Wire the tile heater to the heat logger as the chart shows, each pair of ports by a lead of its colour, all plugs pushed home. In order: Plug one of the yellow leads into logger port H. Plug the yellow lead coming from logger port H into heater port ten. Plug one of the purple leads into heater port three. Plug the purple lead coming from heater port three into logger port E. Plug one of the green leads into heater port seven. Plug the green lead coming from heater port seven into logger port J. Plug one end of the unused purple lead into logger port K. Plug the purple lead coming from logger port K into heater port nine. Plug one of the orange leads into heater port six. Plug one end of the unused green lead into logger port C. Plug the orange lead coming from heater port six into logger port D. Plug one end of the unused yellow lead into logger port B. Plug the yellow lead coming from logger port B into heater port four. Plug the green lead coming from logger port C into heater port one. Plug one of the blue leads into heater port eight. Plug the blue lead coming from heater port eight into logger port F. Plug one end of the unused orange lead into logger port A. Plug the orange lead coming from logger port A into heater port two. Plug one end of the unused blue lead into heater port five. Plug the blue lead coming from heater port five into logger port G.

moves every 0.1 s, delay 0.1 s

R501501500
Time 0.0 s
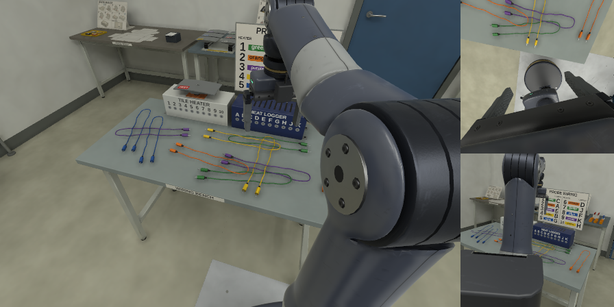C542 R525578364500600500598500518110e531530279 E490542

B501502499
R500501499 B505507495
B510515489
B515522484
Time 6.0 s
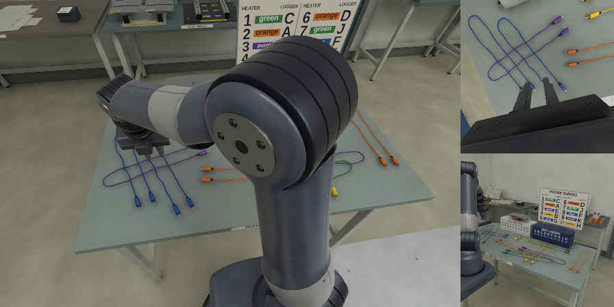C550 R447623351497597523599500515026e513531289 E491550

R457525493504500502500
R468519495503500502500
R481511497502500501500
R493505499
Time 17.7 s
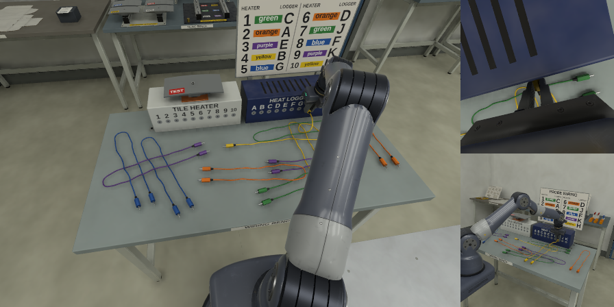C550 R582649433494595532599501515013e562565340 E491550

hold
hold
R501501500
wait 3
R501501500500500500510
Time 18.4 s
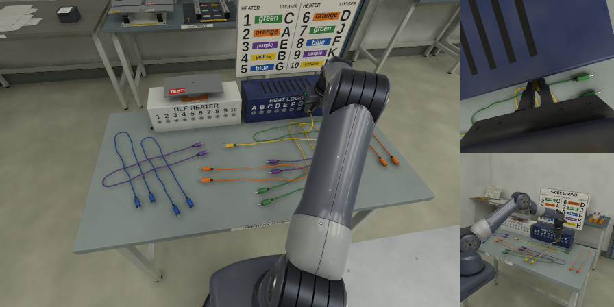C550 R582649433494595532599501515013e562565339 E491550

R501501500500500500508
hold
hold
R502498499
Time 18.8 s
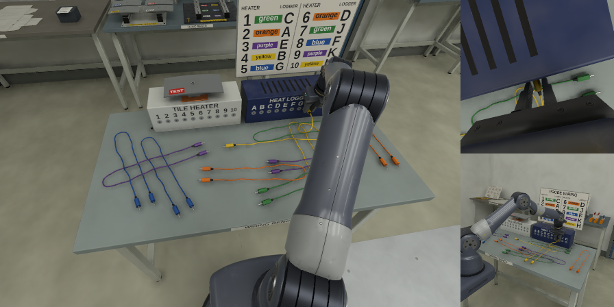C550 R582649433494595532599501515021e562565339 E491550

R502492499501500500500
R502485495501498500500
R498482482501490500500
R490483471501481500505
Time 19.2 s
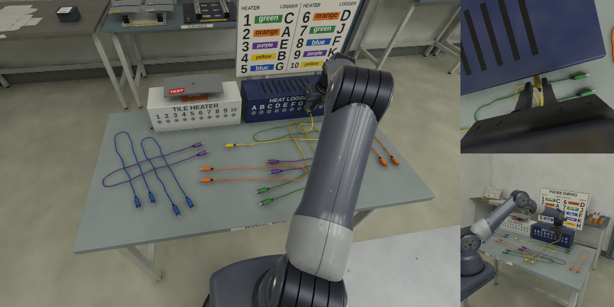C550 R581644431493594533598500519021e562563338 E491550

R470490470501474500500
R449498473500470500500
R441502476500469500500
R439501477500469501500
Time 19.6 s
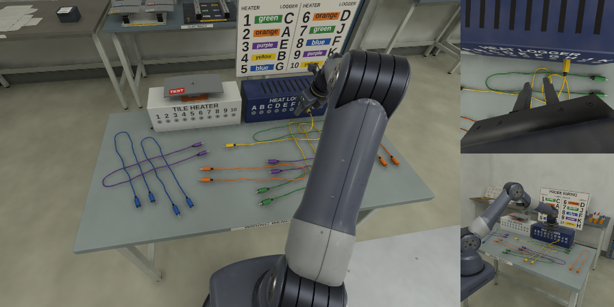C550 R565641419482594529583499556026e558552329 E491550

R439501477500470501500
R440501477500470501500
R439501477500470501500
R440501477500470501500
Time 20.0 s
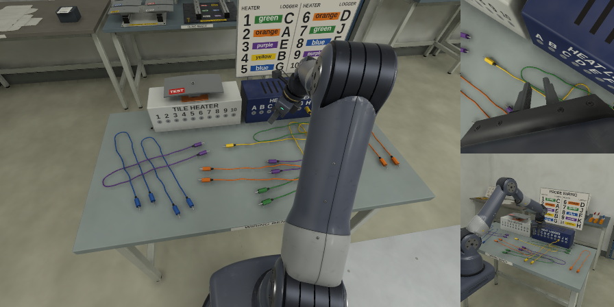C550 R538641409470594518549499587026e548546325 E491550

R440501477500470501500
R443503477500471501500
R449512479500473501500
R460520483500479501500
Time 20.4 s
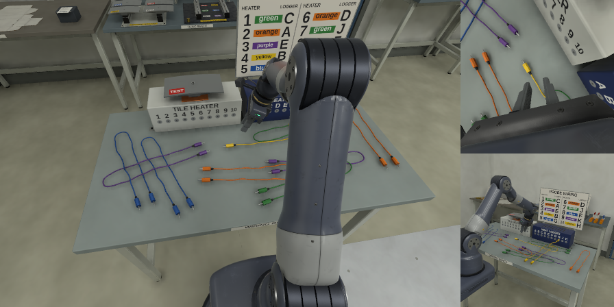C550 R511642399465594503505499600026e538544324 E491550

R477522490500487501500
R491518496500494500500
R499510499
hold
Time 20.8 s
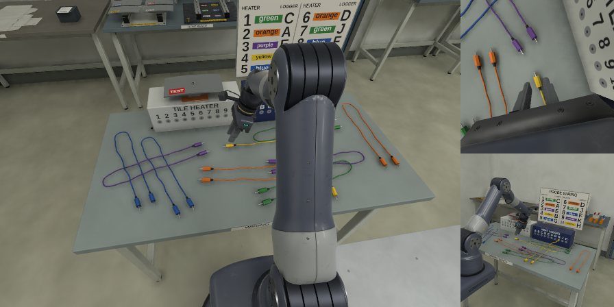C550 R502650395465594497488499599026e532547327 E491550

hold
hold
R501506499499499500500
R501512499499497500500
R501518499500497500500
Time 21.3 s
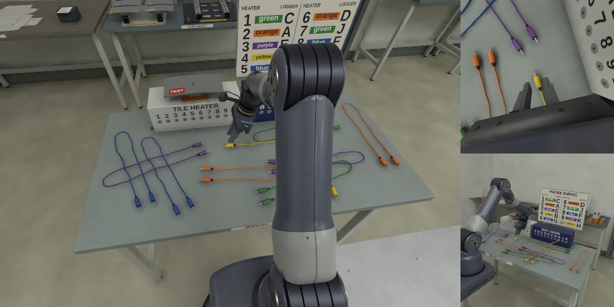C550 R502651395465594496487500599026e532548329 E491550

R502521498500497499500
R502519498
R501513500500499500500
R501507499
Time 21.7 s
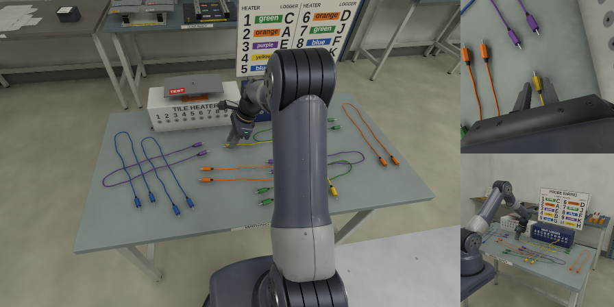C550 R502659395466594494483500599026e532552332 E491550

hold
hold
R501500500500500500474
hold
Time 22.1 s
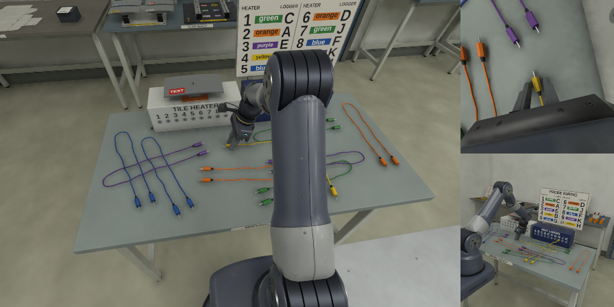C550 R502661395466594494483500599026e532553333 E491550

hold
hold
hold
hold
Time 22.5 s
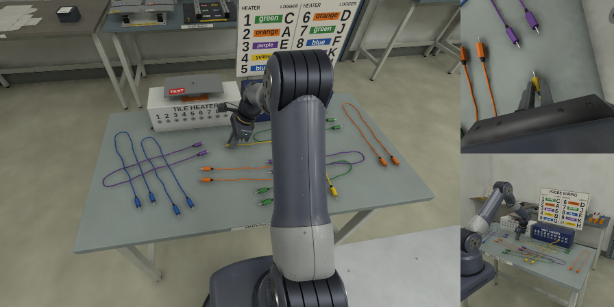C550 R502661395466594494483500599013e531553333 E491550

R501493500500501500500
R501484500500504500500
R502474503500512500500
R503468506500520500500
R503471509500526500500
